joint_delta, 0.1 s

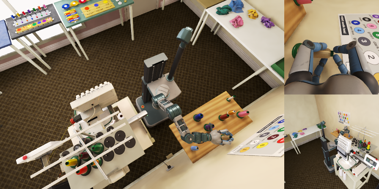R joints 50 -50 35 77 -65 -8 26, 701 174 254, 44 90 -3, 65 -30 70, 33, tips 0 -32 157, 20 0 152, 0 19 153, -33 0 157. Torso joints 591. Base. Camera 480 -475 1338, -33 18 -93, 45 89 1

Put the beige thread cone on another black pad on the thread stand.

R514498470519517511513485t500510497i500500500m500498499r516500494 B500500500
